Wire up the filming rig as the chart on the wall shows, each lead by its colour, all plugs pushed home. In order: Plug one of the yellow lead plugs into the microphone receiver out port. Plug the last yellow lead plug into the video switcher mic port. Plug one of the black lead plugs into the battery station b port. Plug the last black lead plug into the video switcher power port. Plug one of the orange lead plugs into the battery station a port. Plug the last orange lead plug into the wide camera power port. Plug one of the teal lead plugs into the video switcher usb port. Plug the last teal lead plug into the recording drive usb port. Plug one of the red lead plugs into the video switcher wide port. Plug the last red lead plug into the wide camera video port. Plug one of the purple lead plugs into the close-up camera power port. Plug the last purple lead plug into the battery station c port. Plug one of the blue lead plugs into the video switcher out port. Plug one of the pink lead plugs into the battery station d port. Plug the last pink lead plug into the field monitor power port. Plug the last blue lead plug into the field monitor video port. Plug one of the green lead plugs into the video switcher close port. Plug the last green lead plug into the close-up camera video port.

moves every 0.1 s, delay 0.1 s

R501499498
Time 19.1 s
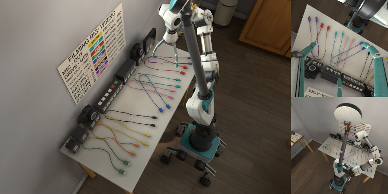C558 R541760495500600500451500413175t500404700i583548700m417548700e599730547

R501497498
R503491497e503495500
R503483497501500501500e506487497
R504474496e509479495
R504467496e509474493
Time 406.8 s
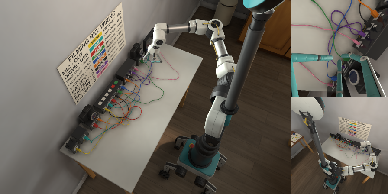C558 R510813528476596514417472548024t500471667i511507700m489507699e616735530

R523471436497498495500
R523471435497498494500
R521474439497498494500
R518477446497498495500
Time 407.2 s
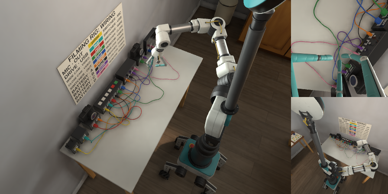C558 R518804508480597511415478547024t500471667i511507700m489507699e616730529

R514482458
R510486470498499497500
R506491482
R503496490
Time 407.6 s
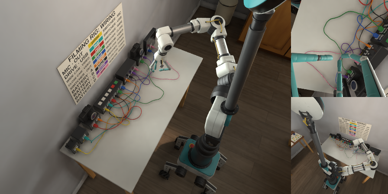C558 R522799496484598509413481546024t500471667i511507700m489507699e614727528

hold
R501499498500500500500
hold
hold
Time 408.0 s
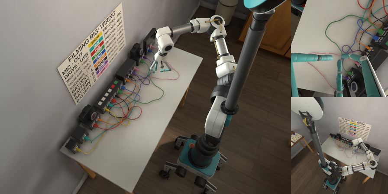C558 R523798494485599508413483546024t500471667i511507700m489507699e613727528

R502497498t500491522i524514497m476514497
R504495497500500499500t500479531i529517500m471517500
R506491495499500498500t500485523i528516501m472516501
R509488494498500497500t500483509i519511501m481511501
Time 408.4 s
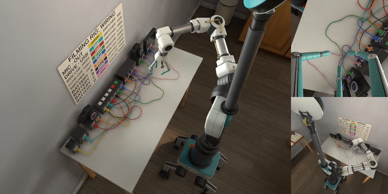C558 R524797493486599508413484546080t500452697i540523700m460523699e613727528

R511484493498500496500t500487502i513507500m487507500e505494499
R514482492498500495500
R515480491498500494500t500497500
R515480490497500494500
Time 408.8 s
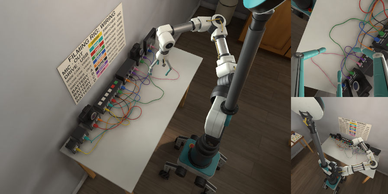C558 R528793491490599505412489547108t500440699i552530700m448530699e614724527

R515480491497500494500
R515480491497500495500
R514481491497500495500
R513483492498500495500
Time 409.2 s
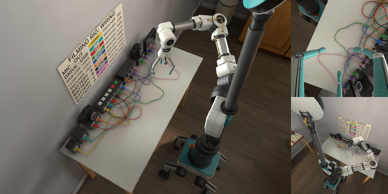C558 R533787488496600502412496547108t500439699i552530700m448530699e615723527

R510487493
R507491494499500497500
R504494496
hold
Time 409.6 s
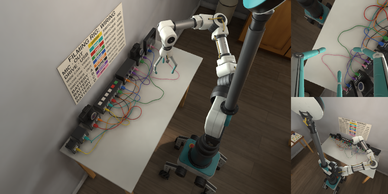C558 R536783487500600500412499547108t500439699i552530700m448530699e615722526

hold
hold
hold
hold
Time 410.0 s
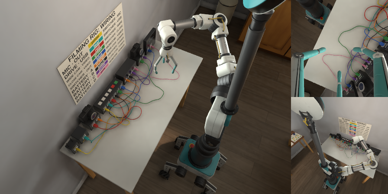C558 R536783487500600500412500547108t500439699i552530700m448530699e615722526

hold
hold
hold
hold
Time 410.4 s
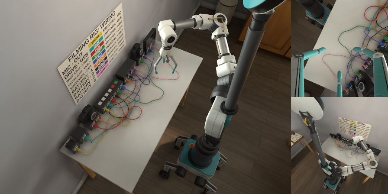C558 R536783487500600500412500547108t500439699i552530700m448530699e615722526

done
